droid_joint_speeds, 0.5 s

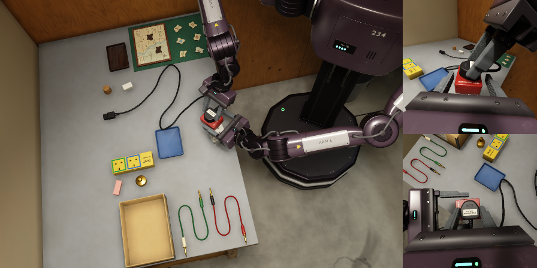R joints 90 96 -100 136 -67 -28 -39, 388 -368 964, 42 -12 -90, -28 -96 0, 46. L joints 57 -13 -86 50 -30 29 -141, 397 -357 932, -28 -92 -27, -96 29 1, 74. Torso joints 764. Camera 893 -76 2147, -32 -23 -92, -42 91 -8

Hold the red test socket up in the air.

[0.00, 0.00, 0.00, 0.00, 0.00, 0.00, 0.00, 0.67, 0.00, -0.06, -0.02, -0.07, 0.02, 0.01, 0.00, 0.69, 0.000]
